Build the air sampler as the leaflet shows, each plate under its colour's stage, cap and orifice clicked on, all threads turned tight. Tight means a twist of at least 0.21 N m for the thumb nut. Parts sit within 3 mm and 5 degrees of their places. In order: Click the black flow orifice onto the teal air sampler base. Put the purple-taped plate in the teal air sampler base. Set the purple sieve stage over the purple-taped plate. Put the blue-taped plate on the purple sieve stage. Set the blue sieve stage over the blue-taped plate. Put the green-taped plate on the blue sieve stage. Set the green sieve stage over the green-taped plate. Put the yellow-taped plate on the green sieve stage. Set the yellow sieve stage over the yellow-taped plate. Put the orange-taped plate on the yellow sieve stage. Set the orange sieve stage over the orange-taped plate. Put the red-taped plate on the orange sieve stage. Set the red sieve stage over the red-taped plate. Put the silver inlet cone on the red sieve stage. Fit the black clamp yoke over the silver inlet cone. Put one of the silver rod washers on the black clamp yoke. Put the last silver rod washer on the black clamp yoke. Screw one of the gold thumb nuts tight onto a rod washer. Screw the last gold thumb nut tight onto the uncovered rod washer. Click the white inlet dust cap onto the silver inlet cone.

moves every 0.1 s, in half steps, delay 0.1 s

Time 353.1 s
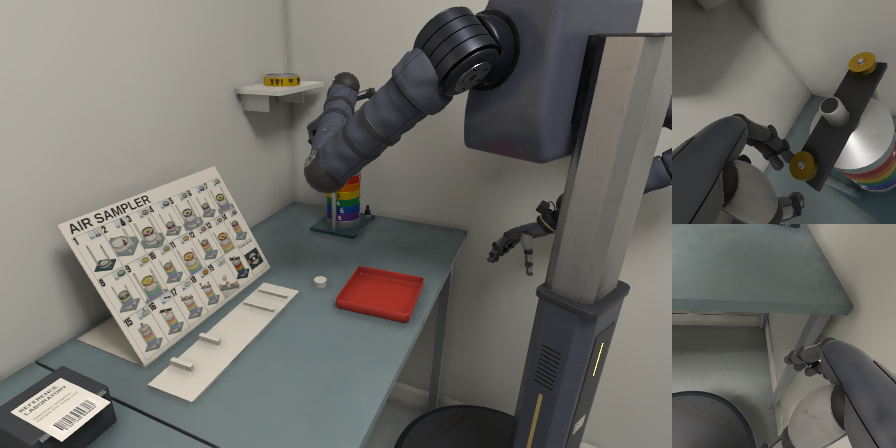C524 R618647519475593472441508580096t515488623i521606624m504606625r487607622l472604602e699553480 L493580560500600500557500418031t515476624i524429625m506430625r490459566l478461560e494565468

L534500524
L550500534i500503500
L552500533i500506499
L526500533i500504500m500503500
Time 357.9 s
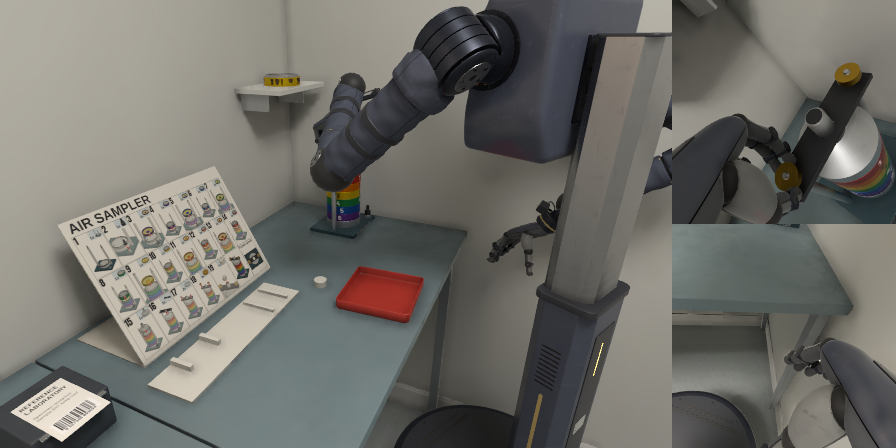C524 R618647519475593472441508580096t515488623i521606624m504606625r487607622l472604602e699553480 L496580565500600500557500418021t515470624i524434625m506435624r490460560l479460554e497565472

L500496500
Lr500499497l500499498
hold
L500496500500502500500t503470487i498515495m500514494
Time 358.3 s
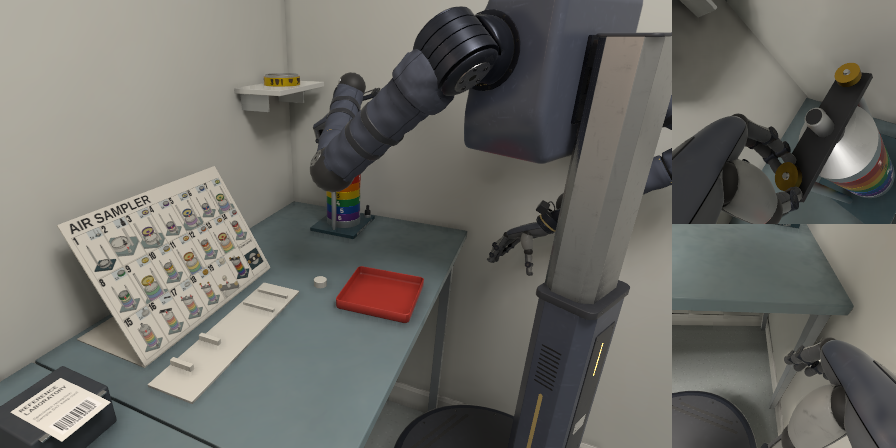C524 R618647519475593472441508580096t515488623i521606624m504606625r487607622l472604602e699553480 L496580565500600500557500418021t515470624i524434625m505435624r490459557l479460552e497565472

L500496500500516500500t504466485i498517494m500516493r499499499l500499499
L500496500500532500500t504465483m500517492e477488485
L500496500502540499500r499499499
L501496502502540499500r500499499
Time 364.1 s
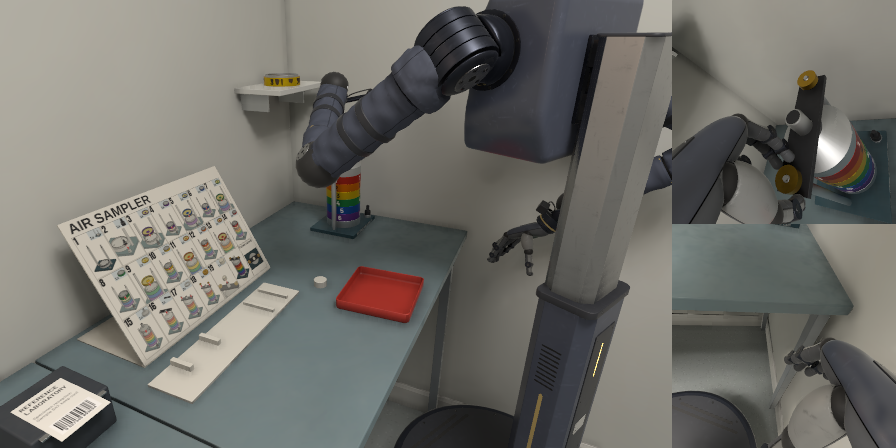C524 R618647519475593472441508580096t515488623i521606624m504606625r487607622l472604602e699553480 L497579565501600500521500402035t515479624i523428626m506428625r490460566l478461560e490561468

hold
hold
Lt500493501i500510500m500507501
Lt500489501i500512500m500511501
Lt500489500i500507499m500511500
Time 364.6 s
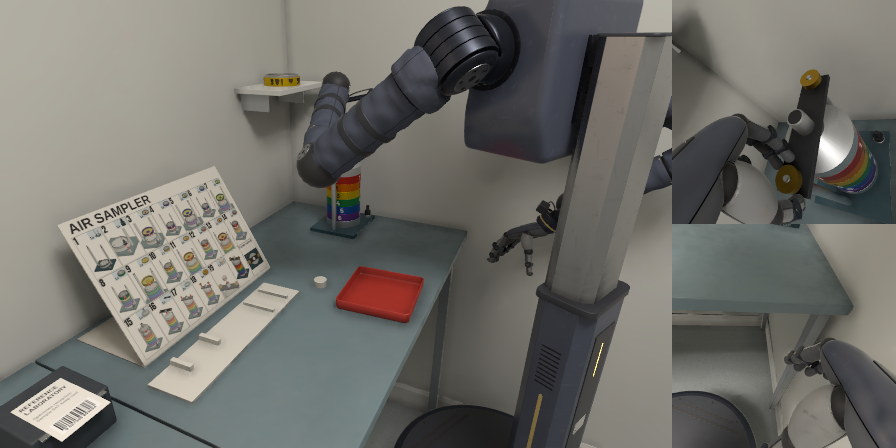C524 R618647519475593472441508580096t515488623i521606624m504606625r487607622l472604602e699553480 L497579565501600500521500402028t515476624i524433626m506432626r490460566l478461560e490561468

Lt500494498i500505498m500504498
Lt502478492i498512495m500510494r500500498l501500498
Lt504465485i497518493m499517491r500500497
L499500498t504465485i497518493l501500497
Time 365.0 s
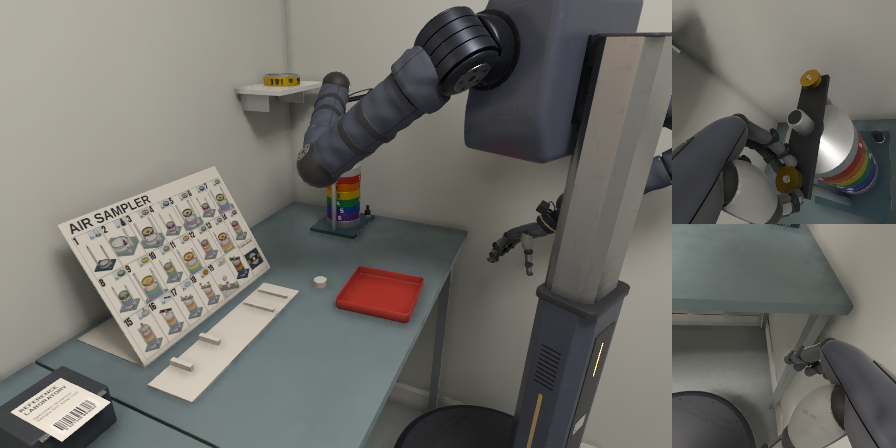C524 R618647519475593472441508580096t515488623i521606624m504606625r487607622l472604602e699553480 L497580565501600500521500402021t515472624i524437625m506435625r490460564l479461558e490561468

Lt504465485i497519493m500518492r500500497l501500497
Lt505462482i497521492m500520491r500500497
Li496522492r500500497l500500498
Lr500500497l500500498
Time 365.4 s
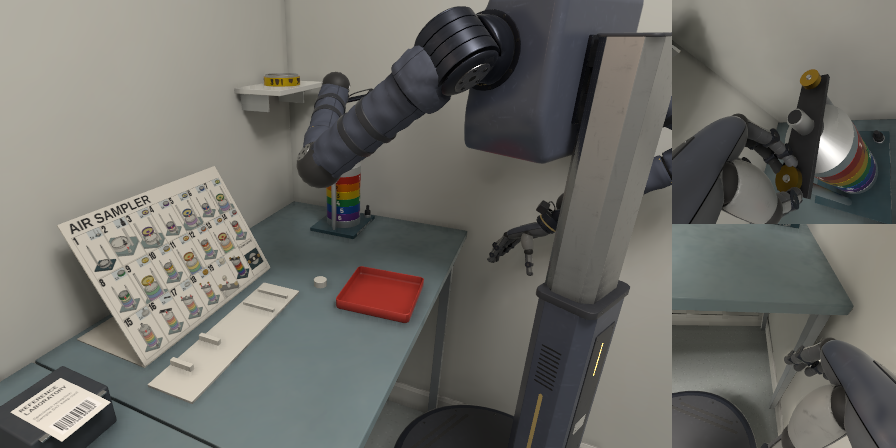C524 R618647519475593472441508580096t515488623i521606624m504606625r487607622l472604602e699553480 L497580565501600500521500402020t515471624i525438625m504435625r490460561l479461555e490561468

L500500500500506500500t505461481l500500498
L497500500500520500500i497522491r500499497l500499498
L497500500500532500500
L500500500500534500500
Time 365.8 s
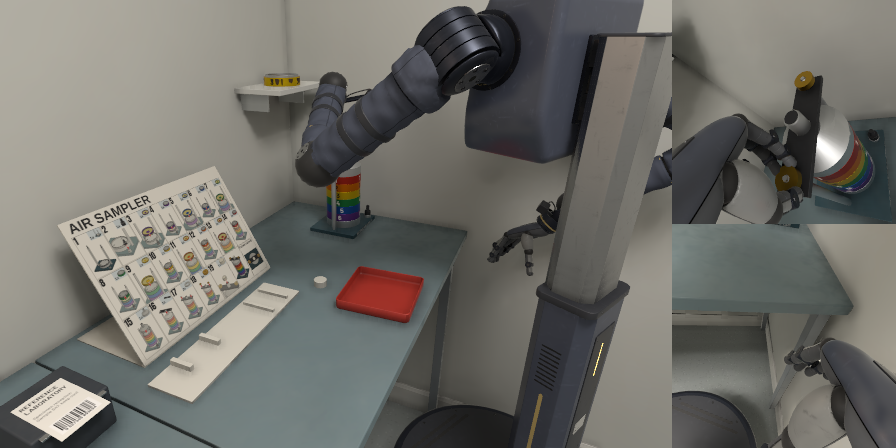C524 R618647519475593472441508580096t515488623i521606624m504606625r487607622l472604602e699553480 L497580565501600500508500400019t517471624i524437626m503436625r490459558l479460553e489560467

L500500500500534500500t502462481m502518491r499499499l500499499
L500500500500536500500
L500500500500536500500
L502500499500534500500t500461481r500499499l500499499
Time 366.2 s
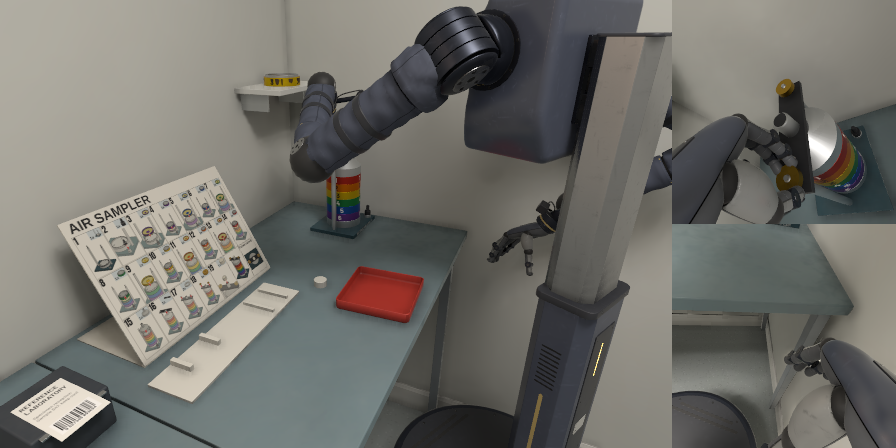C524 R618647519475593472441508580096t515488623i521606624m504606625r487607622l472604602e699553480 L496580565500600500482500402020t518471624i524437626m506436625r490458557l478459552e487558467

L502500499500534500500
L502500499500536500500
L503498500500528500500
hold
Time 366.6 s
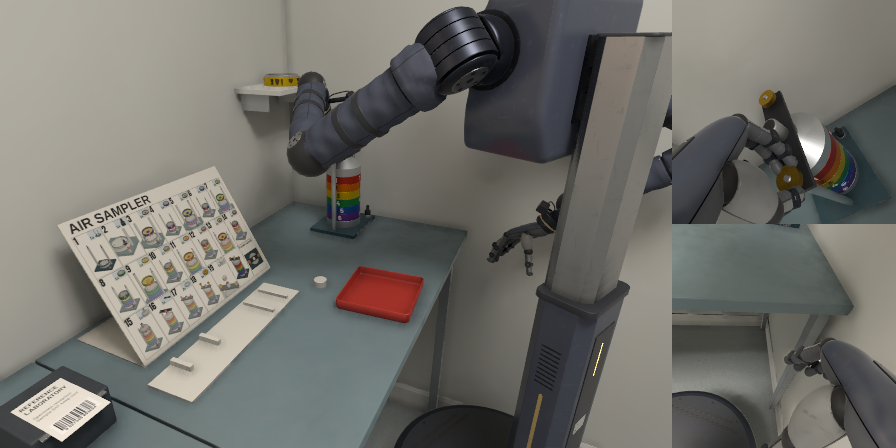C524 R618647519475593472441508580096t515488623i521606624m504606625r487607622l472604602e699553480 L496580565500600500459500409020t518471624i524437626m506436625r490458556l478458551e486555469

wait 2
Lt499479493i498512496m500509496
Lt501500500i500500501m500501500
Lt500501500i500498500m500499500
L502500499t500502500i500497500m500497500
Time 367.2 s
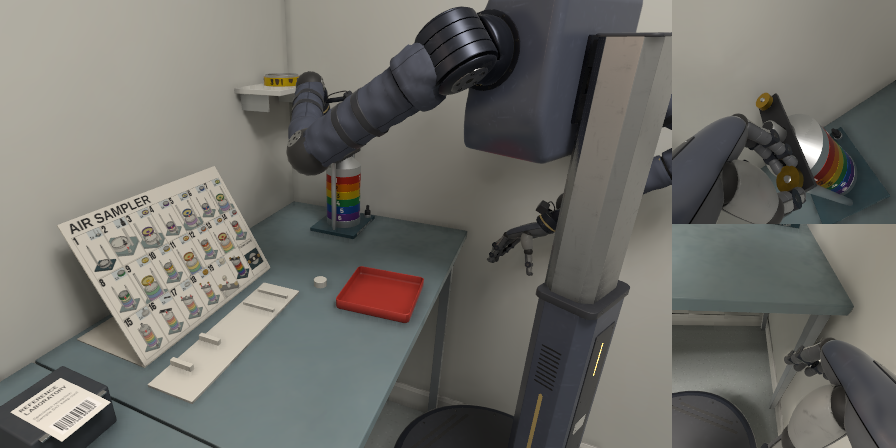C524 R618647519475593472441508580096t515488623i521606624m504606625r487607622l472604602e699553480 L497579565500600500459500409024t519474625i524436626m505435625r490458556l478458551e486555469

Lt499502499i500496499m500496499
Lt499506500i500492500m500493500r500501502l500501501
Lt498505500i500494500m501494500r500503503l500500503
Lt498502500m501497500r500501506l500501504
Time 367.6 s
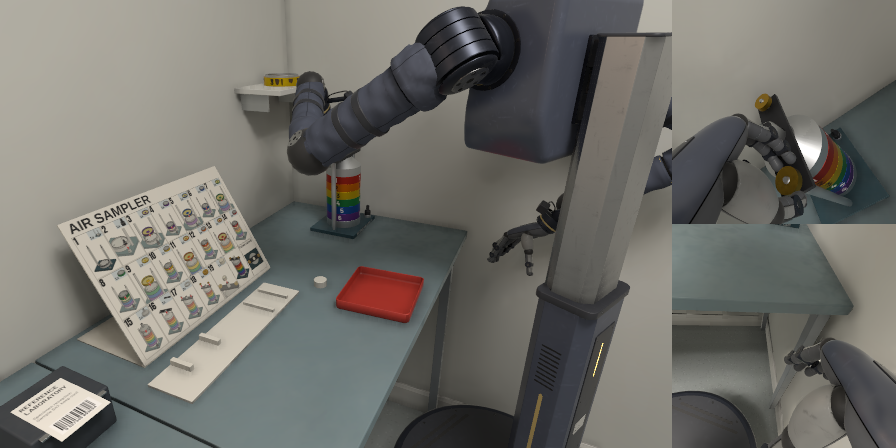C524 R618647519475593472441508580096t515488623i521606624m504606625r487607622l472604602e699553480 L497579565500600500458500409035t517479624i524429626m506428625r490459558l478459552e486555469

Lt498500500r500501504l501503504
Lm500501500r500500503l501502505
Lr500500502
Lt499499500r500500502
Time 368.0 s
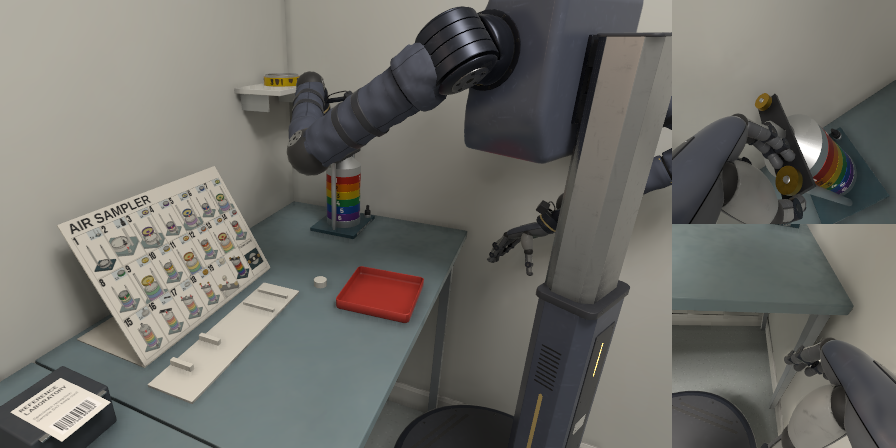C524 R618647519475593472441508580096t515488623i521606624m504606625r487607622l472604602e699553480 L497579565500600500458500409036t516479624i524428626m506428625r490460563l479461558e486555469

Lr500500502l500500502
Lr500500502
Lr500500502
L500500500500496500500
L500500500500490500500
L500500500500480500500
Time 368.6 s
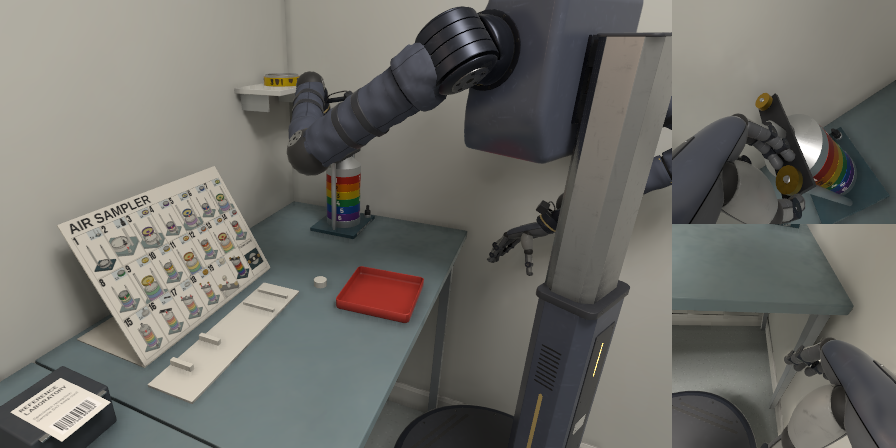C524 R618647519475593472441508580096t515488623i521606624m504606625r487607622l472604602e699553480 L497580565500600500460500408035t515478624i524428626m506428625r490460566l478461560e486555469

L500500500500472500500
L500502500500468500500
L500502500500464500500
L500500500500464500500
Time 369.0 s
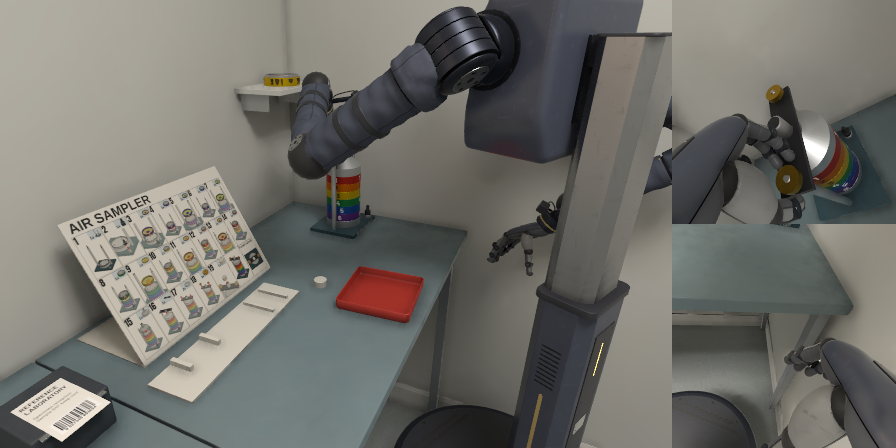C524 R618647519475593472441508580096t515488623i521606624m504606625r487607622l472604602e699553480 L496580565500600500481500402035t515478624i524428626m506428625r490460566l478461560e487558467

L500500500498464501500
L500500500498464501500
L500502500500466500500
L501500502501472502500
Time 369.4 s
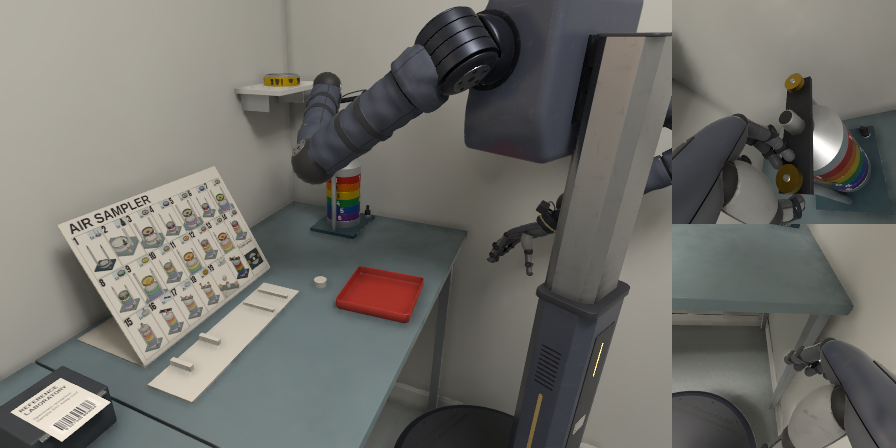C524 R618647519475593472441508580096t515488623i521606624m504606625r487607622l472604602e699553480 L496580565500600500508500400035t515478624i524428626m506428625r490460566l478461560e489560467

L500500500500480500500
L500500500500488500500
hold
hold
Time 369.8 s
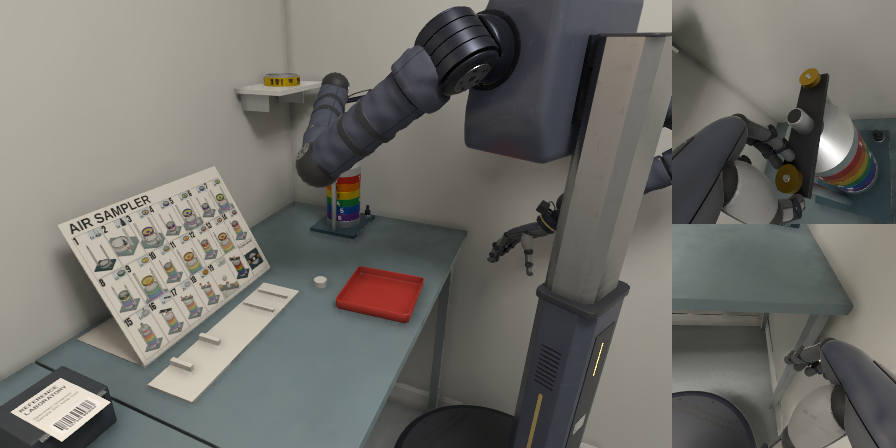C524 R618647519475593472441508580096t515488623i521606624m504606625r487607622l472604602e699553480 L496580565500600500521500402035t515478624i524428626m506428625r490460566l478461560e490561468

hold
Lt500492500i499510499m500508500
Lt500489500i499513499m500511500
Lt500489500i500506500m500511500
Lt500499500m500500499
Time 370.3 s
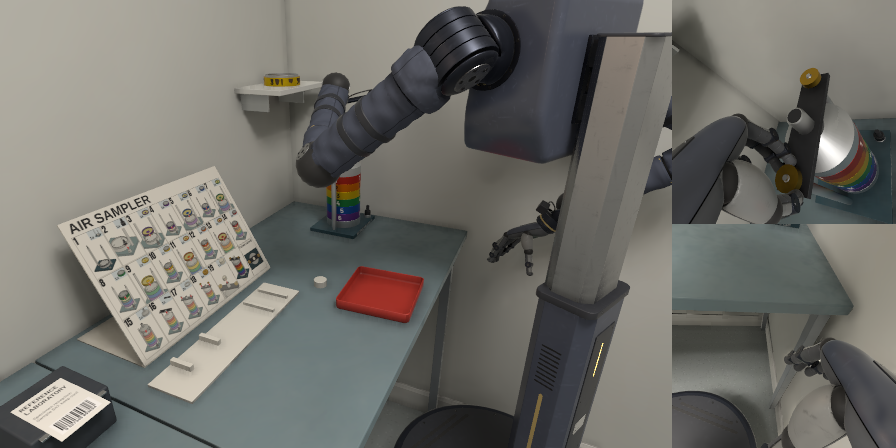C524 R618647519475593472441508580096t515488623i521606624m504606625r487607622l472604602e699553480 L496580565500600500521500402023t515473625i524435626m506435626r490460566l478461560e490561468

Lt502484494i499507497m500506496r500500499l501500498
Lt503470488i498515495m499513493r500500497
Lt504465484i497517493m499517492l501500497
Li497517494r500500497
Lt504465484i496519493m500518492r500500497l501500497
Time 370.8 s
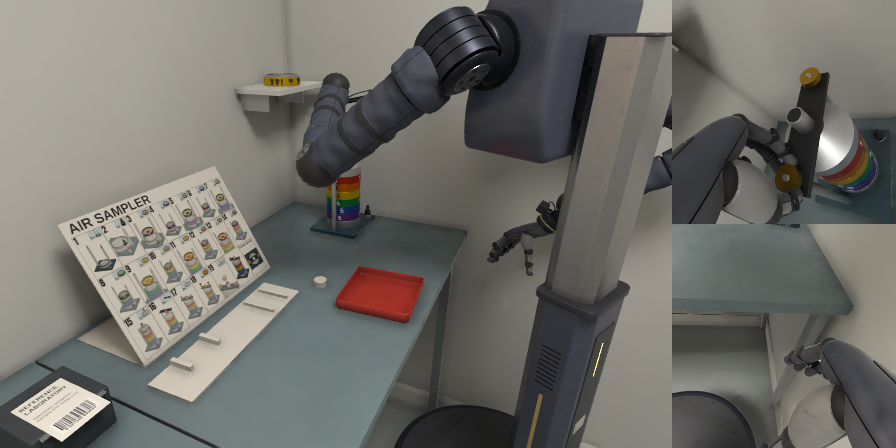C524 R618647519475593472441508580096t515488623i521606624m504606625r487607622l472604602e699553480 L496580565500600500521500402020t515471624i524436625m506435624r490460563l479461557e490561467

Lt504464484r500500497
Lm499519492r500500497l500500498
Lt505463482i497520492r500499497l500500498
Lt505462482l500500498
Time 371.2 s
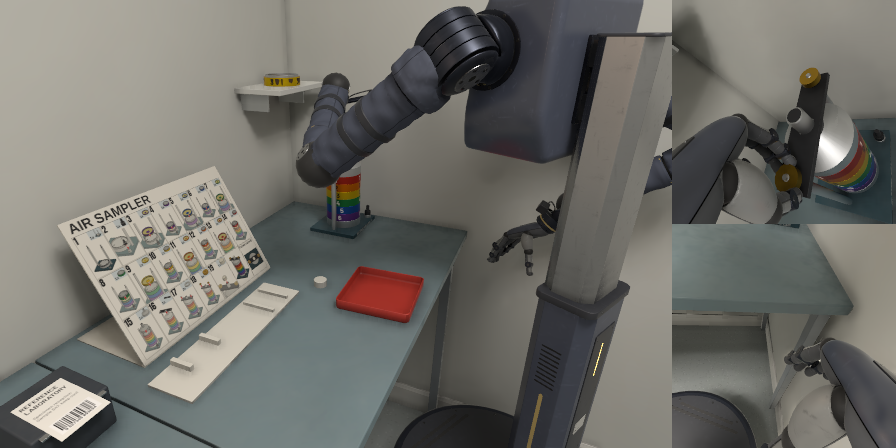C524 R618647519475593472441508580096t515488623i521606624m504606625r487607622l472604602e699553480 L497580565500600500521500402020t515471624i523436625m505435625r490460559l479461554e490561467

L498498501500506500500t505461481i497521492r500499498l500499498
L498498501500520500500
L498498501500530500500
L500498500500534500500r499499499l500499499
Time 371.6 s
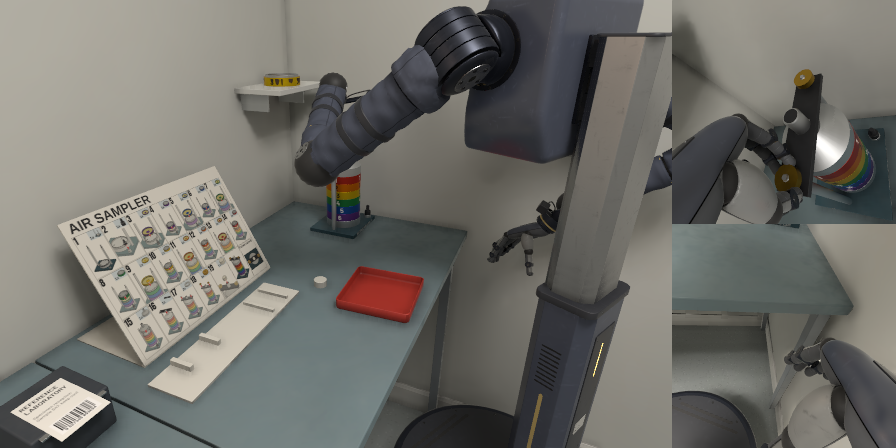C524 R618647519475593472441508580096t515488623i521606624m504606625r487607622l472604602e699553480 L496580565500600500508500400020t517471624i522436625m504436625r490459557l479460552e489560467

L500500500500536500500
L500500500500536500500
L503498500500536500500t499462481r500498499l500499499
L503498500500536500500t496462482i499523491
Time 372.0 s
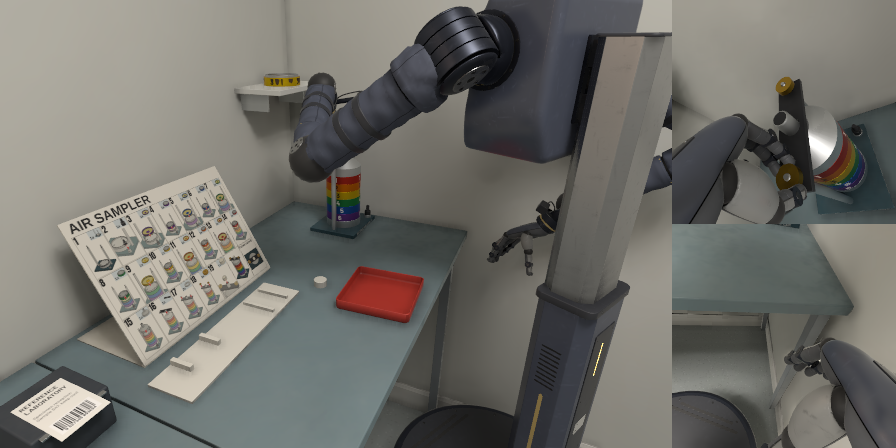C524 R618647519475593472441508580096t515488623i521606624m504606625r487607622l472604602e699553480 L496580565500600500482500402019t521471624i522435626m504438624r490458556l478459551e486557467

L503498500500536500500
L503498500500534500500
L503498500500526500500t494462481
L503498500502514499500i496520492
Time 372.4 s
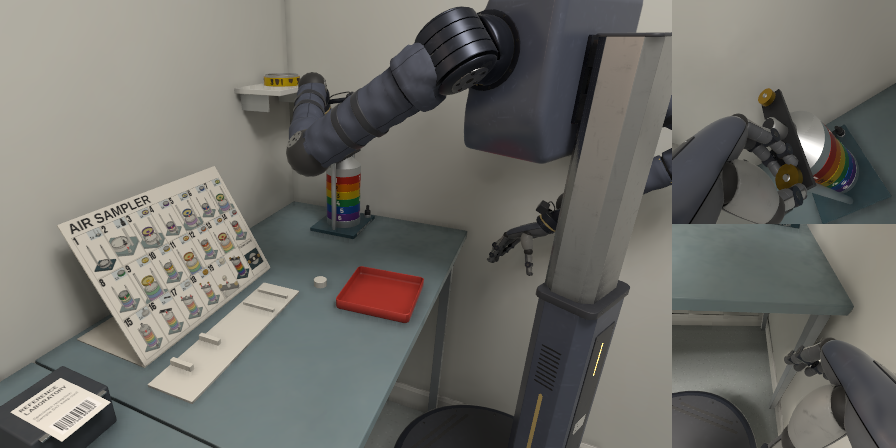C524 R618647519475593472441508580096t515488623i521606624m504606625r487607622l472604602e699553480 L497580565500600500460500408017t520470624i525439625m504437625r490457556l478458551e486555469

Li496517493
L496498501
Lt494462481m502518491
L498500501
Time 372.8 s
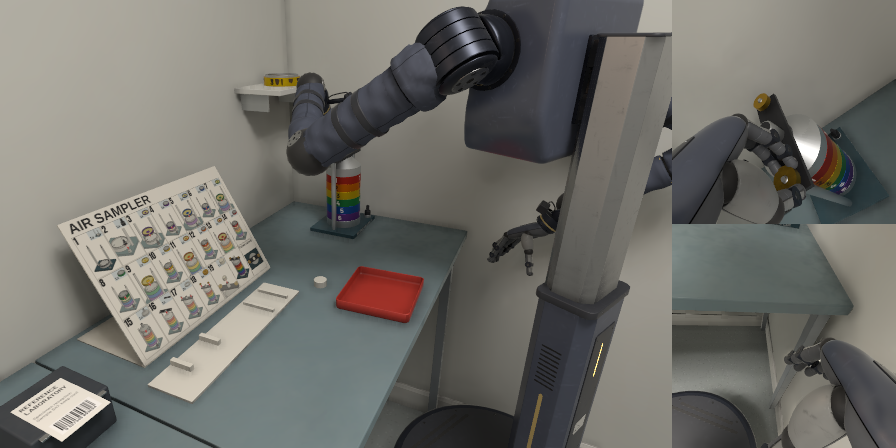C524 R618647519475593472441508580096t515488623i521606624m504606625r487607622l472604602e699553480 L497580565500600500458501409017t520470624i524439625m504436625r490457556l478458551e486555469

Lt493462482
L498500501
hold
Lt495476491i498510496m499512495
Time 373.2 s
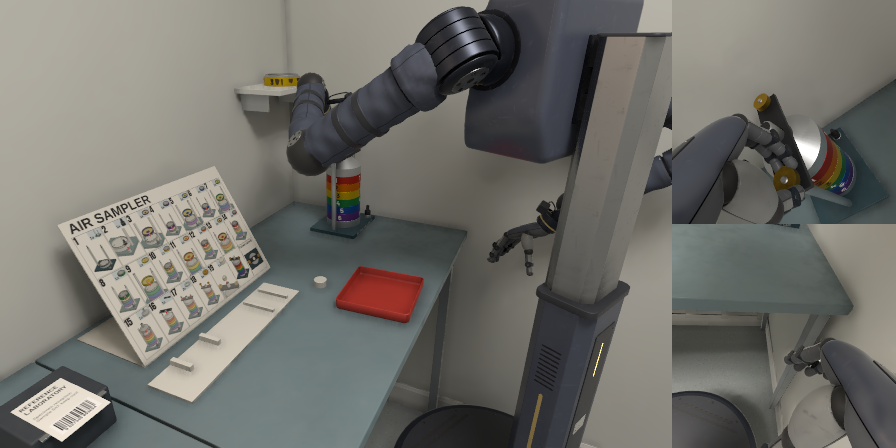C524 R618647519475593472441508580096t515488623i521606624m504606625r487607622l472604602e699553480 L497580565500600501458501409018t518471624i524439625m507435625r490457556l478458551e486555469

Lt499496499i500502500m500502500
Lt501501500i500498500m500499500
Lt501502500i500497500m501498500
Lt500502500i500496500m500496500
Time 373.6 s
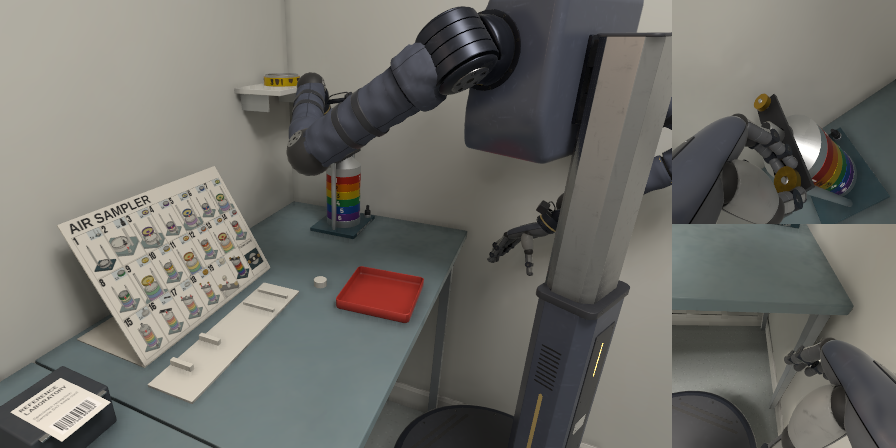C524 R618647519475593472441508580096t515488623i521606624m504606625r487607622l472604602e699553480 L497580565500600501458501409023t520473624i524437625m506433625r490457556l478458551e486555469

Lt498506500i500494500m500494500r500501501l500501501
Lt496506500i500493501m500494500r500501502
Lt496504500m500498500r500502506l501502505
Lt497501500i500497500r500501504l501501503
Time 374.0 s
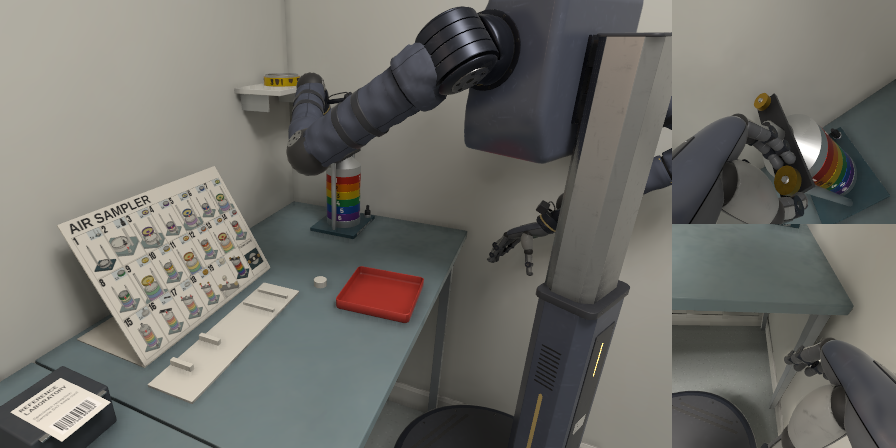C524 R618647519475593472441508580096t515488623i521606624m504606625r487607622l472604602e699553480 L497580565500600501458500409035t517479624i524430626m506427625r490458558l478460553e486555469

Lr500503504l501501506
Lr500501505
Lt500499500l500501504
Lr500499503l500500502
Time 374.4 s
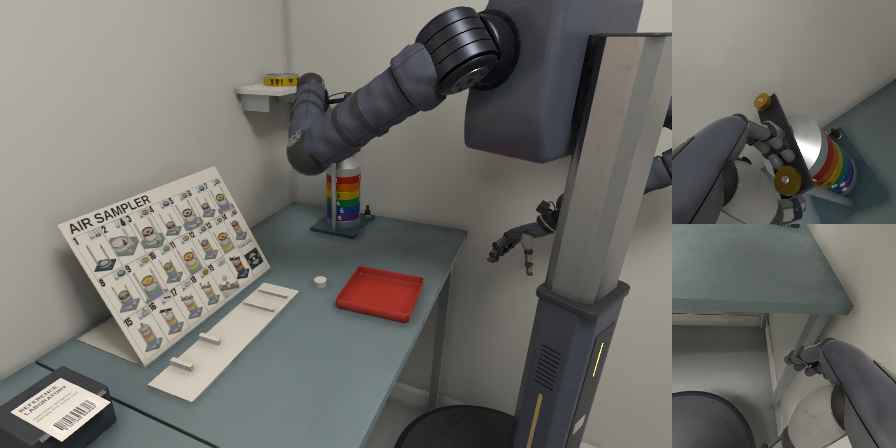C524 R618647519475593472441508580096t515488623i521606624m504606625r487607622l472604602e699553480 L497580565500600501458500409035t515479624i524429625m506428625r490460565l479461559e486555469

hold
hold
L497500500500494500500
L497498500498484501500
L497498500498476501500
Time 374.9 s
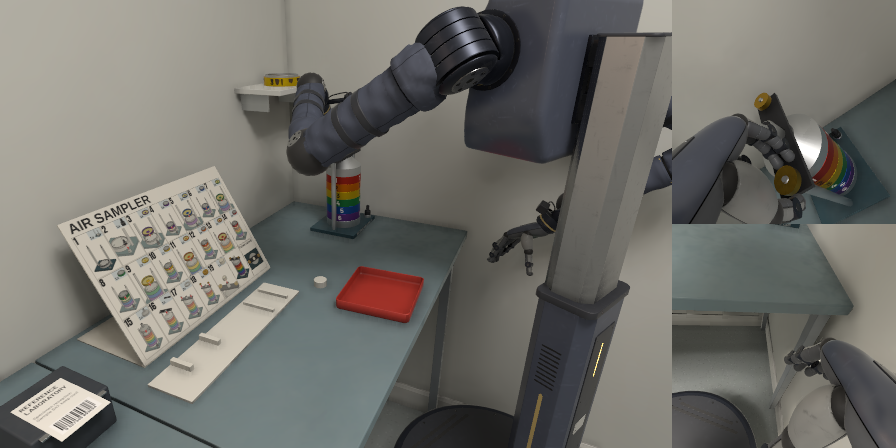C524 R618647519475593472441508580096t515488623i521606624m504606625r487607622l472604602e699553480 L496580565500600500461500408035t515478624i524429625m506428625r490460566l478461560e486555468

L498500501499470498500
L500500500500466500500
L500500500500466500500
L500500500500468500500
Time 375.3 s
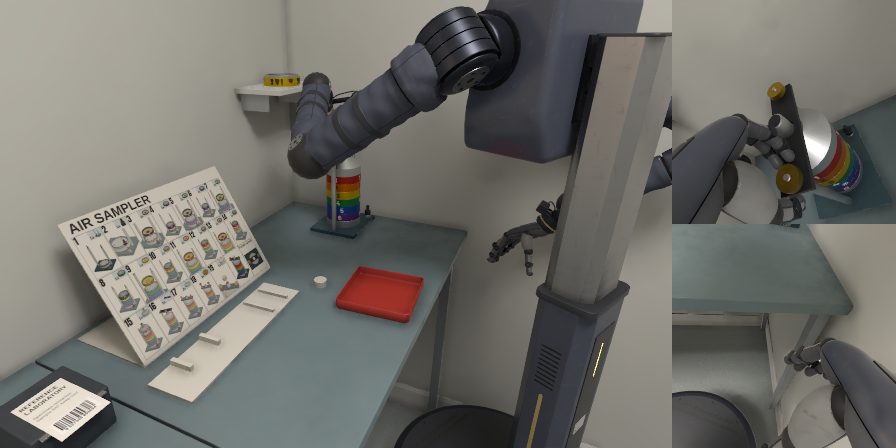C524 R618647519475593472441508580096t515488623i521606624m504606625r487607622l472604602e699553480 L496580565500600500483500401035t515478624i524429625m506428625r490460566l478461560e487557467

L500500500500470500500
L500500500500476500500
L500500500500484500500
L500500500498492501500
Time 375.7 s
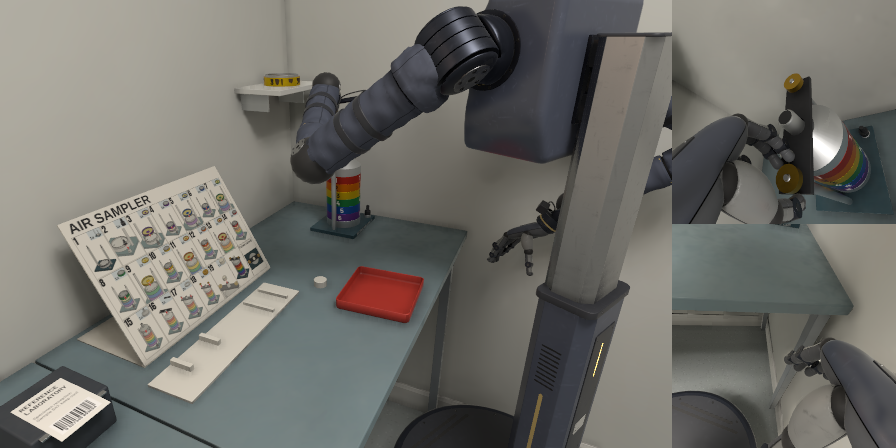C524 R618647519475593472441508580096t515488623i521606624m504606625r487607622l472604602e699553480 L496580565501600500503500400035t515478624i524429625m506428625r490460566l478461560e488559467

hold
L500498500500500500500
Lt500496500i500503500m500504500
Lt500488500i500511500m500512500
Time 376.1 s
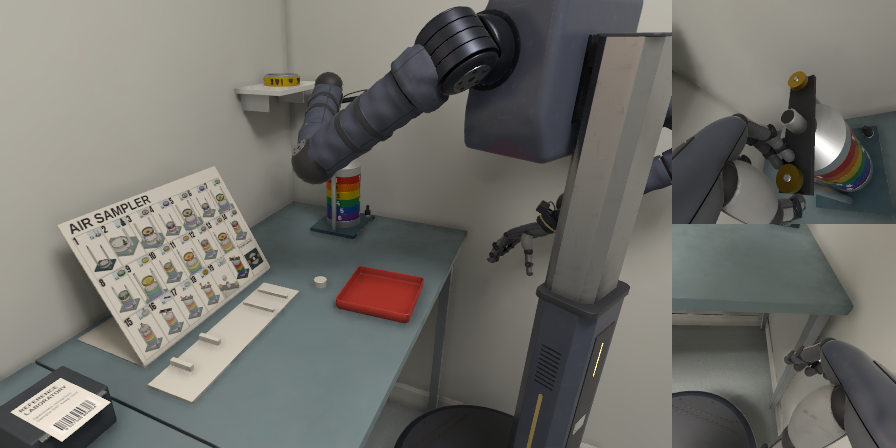C524 R618647519475593472441508580096t515488623i521606624m504606625r487607622l472604602e699553480 L496580565500600499506499400033t515477624i524429625m506429625r490460566l478461560e488559467

Li500511500
Lt500496499i499501500m500501499
Lt501481493i498505497m499507495r500500498l501500498
Lt503467485i497513494m499514492r500500497
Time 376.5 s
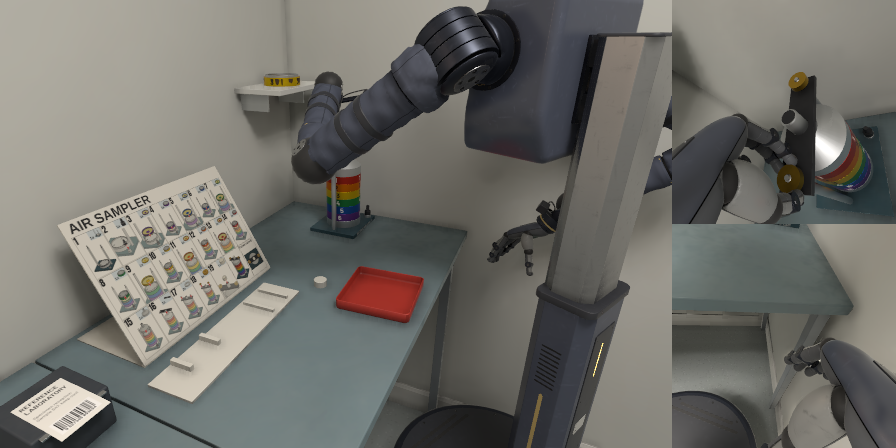C524 R618647519475593472441508580096t515488623i521606624m504606625r487607622l472604602e699553480 L496580565500600499505499400023t515472624i524434625m506434625r490460565l479461559e488559467

Lt505462481i498517493m499518491l501500497
Lt505464483r500500497
Lt505463483i497519494m500519492r500500497l501500498
Lr500500497l500500498
Lt505463482r500500497l500500498
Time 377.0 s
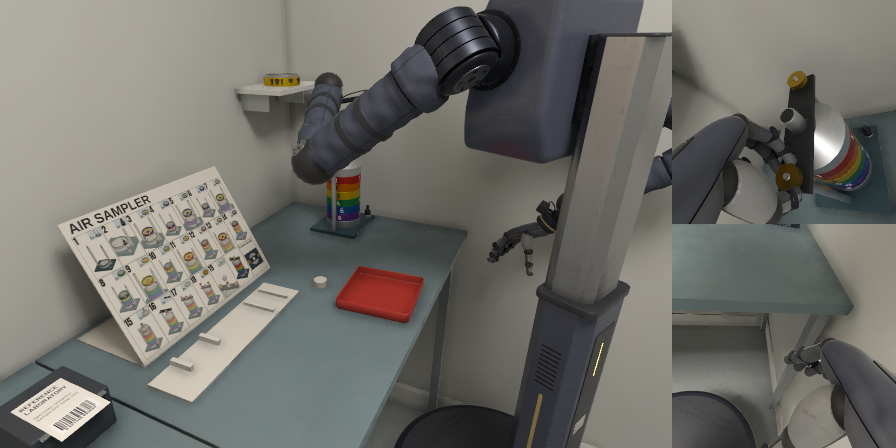C524 R618647519475593472441508580096t515488623i521606624m504606625r487607622l472604602e699553480 L496580565500600499505499400020t515470624i524435625m506435625r490460561l479461556e488559467

L498500501500502500500t503468487i497515495m499516494l500500498
L498500501500514500500t503471488i498513495m499514494r500499497l500499498
L500500500500526500500t504467486i497516494m499516493l500499498
L500500500500530500500t503468487i498515495l500499498
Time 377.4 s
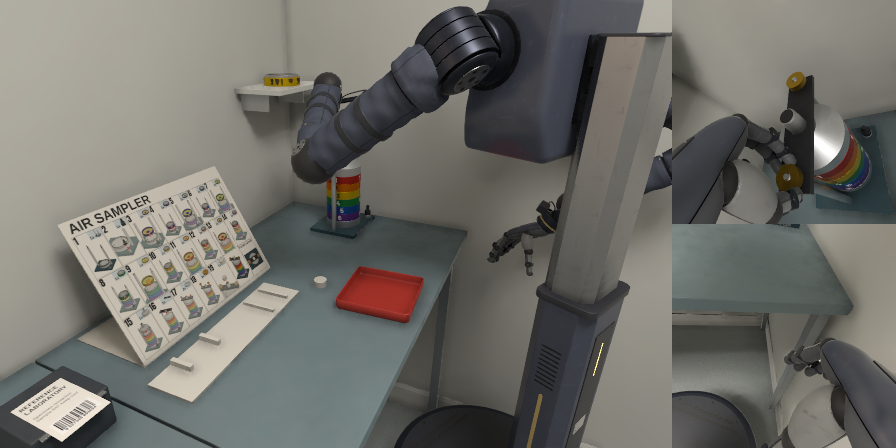C524 R618647519475593472441508580096t515488623i521606624m504606625r487607622l472604602e699553480 L496580565500600499498499400021t516471624i524435625m506435625r490459558l479460553e487558467

L501500502500532500500t501471488i498514495m500514494r499499499
L501500502500534500500t500467486i498516494m500515493l500499499
L503500500500534500500t499463483i497518493m500516492r500499499
L503500500500534500500t498462482i497520493r500499499
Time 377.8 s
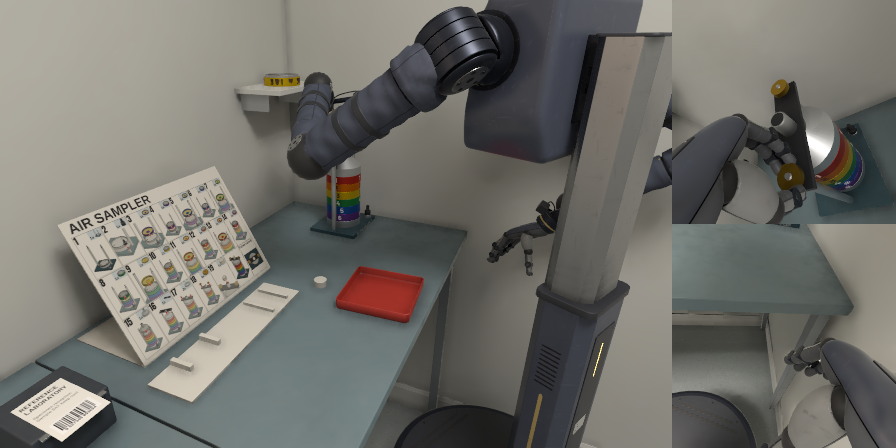C524 R618647519475593472441508580096t515488623i521606624m504606625r487607622l472604602e699553480 L496580565500600499475499403020t521471624i524434625m506437624r490458557l478459551e486556468

L504500499499532498500t496462482r500498499
L504498499499520498500
L504498499500508500500
Lt493463482m499515493
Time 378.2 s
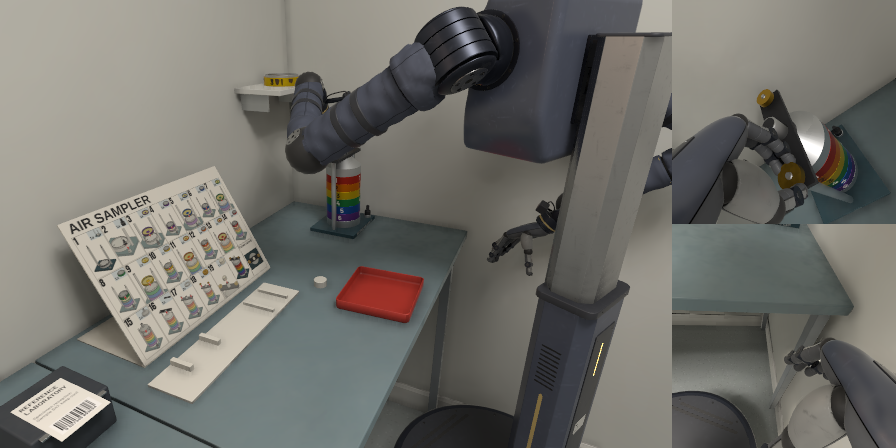C524 R618647519475593472441508580096t515488623i521606624m504606625r487607622l472604602e699553480 L495580565500600499459499409020t522470624i523434625m506437624r490457556l478458551e485554469

hold
Lt494471488i499516495m500511495
Lt498490498i500505499m501504499
Lt501501500i500499500m501499500
L504500499t500502500i499498500m501498500
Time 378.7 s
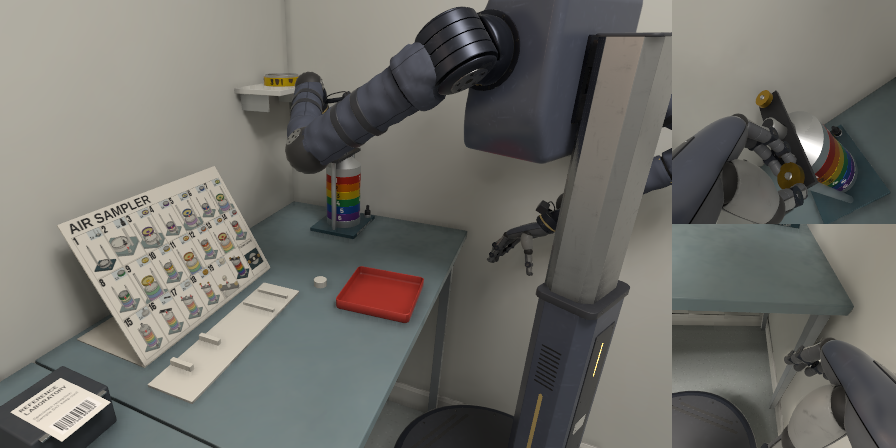C524 R618647519475593472441508580096t515488623i521606624m504606625r487607622l472604602e699553480 L496580565500600500458499409021t522471624i524434625m505437625r490457556l478458551e485554469

Lt499503500i499497500m501496500
Lt499503500i500496500m501496500
Lt496506500i500496500m500494500r500502504l500501501
Lt495504500i500498500r500501503l501502505
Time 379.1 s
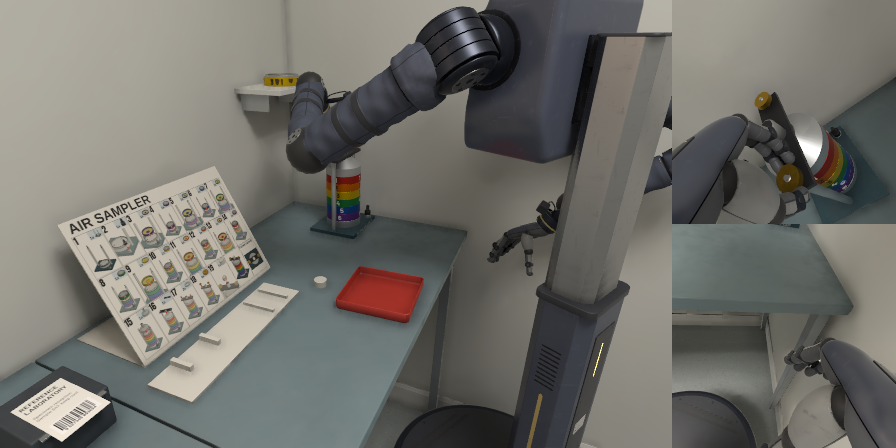C524 R618647519475593472441508580096t515488623i521606624m504606625r487607622l472604602e699553480 L496580565500600499458499409029t522475624i523430625m506432625r490457556l478458551e485554469

Lt495503500r500502507l500501504
Lt496500500r500501504l500501503
Lr500500504l500500502
Lr500500502
